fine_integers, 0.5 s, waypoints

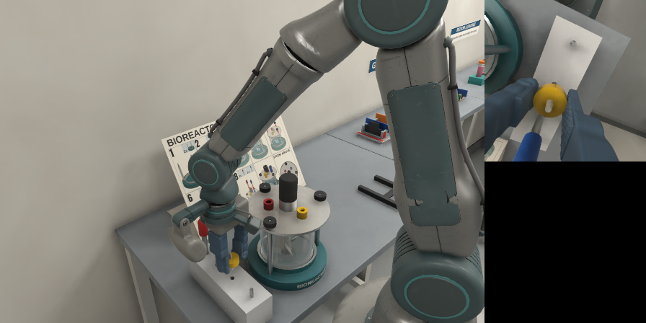R 371 159 124, 0 0 -100, -8 100 0, 34. Base. Camera -100 491 698, 67 -56 -49, -66 -75 -4
37128,15945,12433,-1300,31386,-60,3359,0,0,0

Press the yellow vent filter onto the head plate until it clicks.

37045,14626,15793,-1029,31431,48,43,16,20,0
